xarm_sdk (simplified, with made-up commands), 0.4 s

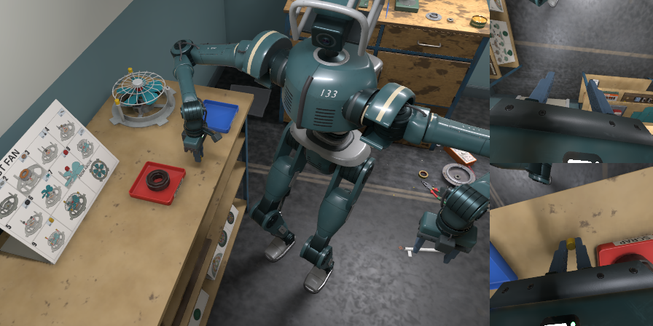R 330 -285 46, 0 0 -100, 90 44 0, 16. L 266 484 196, 0 0 -100, -31 95 0, 60. Base. Camera 907 467 1065, -49 -45 -75, -66 75 -2
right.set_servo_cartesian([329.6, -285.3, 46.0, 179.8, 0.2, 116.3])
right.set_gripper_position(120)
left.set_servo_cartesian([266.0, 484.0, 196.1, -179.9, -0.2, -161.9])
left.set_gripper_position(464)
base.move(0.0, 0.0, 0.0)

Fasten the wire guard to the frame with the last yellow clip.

right.set_servo_cartesian([292.1, -369.1, 76.3, 180.0, 0.0, 116.3])
right.set_gripper_position(3)
left.set_servo_cartesian([266.1, 483.8, 196.2, -179.9, -0.2, -161.9])
